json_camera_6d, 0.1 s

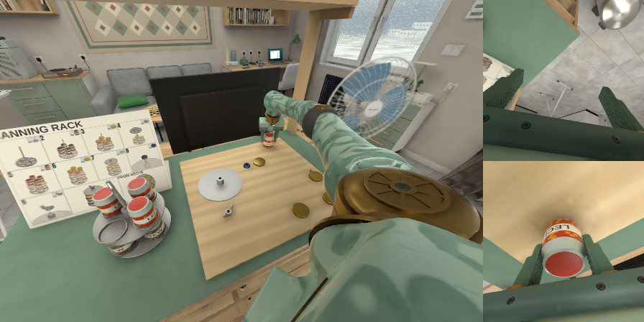R 138 -109 837, 0 65 76, -100 2 -2, 54. L -460 218 17, -33 53 78, -61 50 -61, 110. Base. Head -52 39. Camera 490, 0 -78 -63
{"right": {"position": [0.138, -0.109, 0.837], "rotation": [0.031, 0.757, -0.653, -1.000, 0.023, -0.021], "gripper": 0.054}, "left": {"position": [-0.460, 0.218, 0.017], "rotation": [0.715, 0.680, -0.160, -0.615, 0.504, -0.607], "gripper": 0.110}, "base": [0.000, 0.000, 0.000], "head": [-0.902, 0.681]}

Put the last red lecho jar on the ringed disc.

{"right": {"position": [0.137, -0.118, 0.828], "rotation": [0.030, 0.758, -0.652, -1.000, 0.022, -0.021], "gripper": 0.041}, "left": {"position": [-0.460, 0.219, 0.017], "rotation": [0.715, 0.680, -0.160, -0.615, 0.504, -0.607], "gripper": 0.110}, "base": [0.000, 0.000, 0.000], "head": [-0.901, 0.681]}
